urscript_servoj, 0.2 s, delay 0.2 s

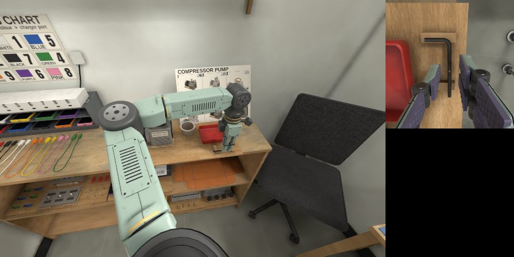R joints -23 100 87 107 80 89 8, 635 -247 58, 0 0 -100, -100 5 0, 24. Torso joints 618. Base. Head -11 42. Camera 237 -16 554, 72 -15 -67, -20 -98 0
servoj([-0.4075, 1.7434, 1.5234, 1.8760, 1.3908, 1.5618, 0.1467])
rq_move(205)
set_torso([0.618])
set_base([0.000, 0.000, 0.0000])
set_head([-0.1976, 0.7393])

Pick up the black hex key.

servoj([-0.4054, 1.7107, 1.5731, 1.8874, 1.4372, 1.5250, 0.1310])
rq_move(255)
